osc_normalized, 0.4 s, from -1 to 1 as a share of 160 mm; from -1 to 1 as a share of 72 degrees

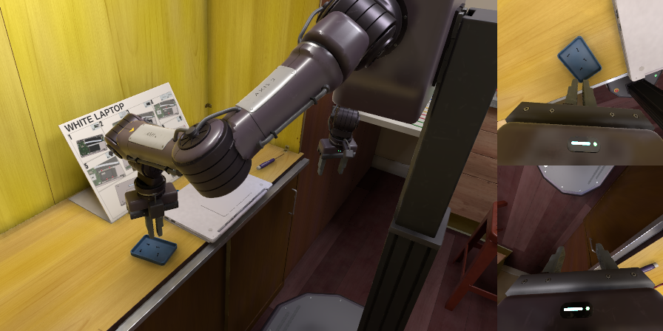R 193 -225 817, 11 -13 -99, 74 67 0, 60. L 430 350 852, 0 0 -100, -52 -86 -1, 9. Base. Camera -107 846 1501, 42 -73 -54, -85 -52 5

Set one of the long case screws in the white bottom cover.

[0.000, 0.000, 0.000, 0.000, 0.000, 0.000, -0.09, 0.013, -0.017, -0.039, 0.000, 0.001, -0.021, 0.83, 0.000, 0.000, 0.000]
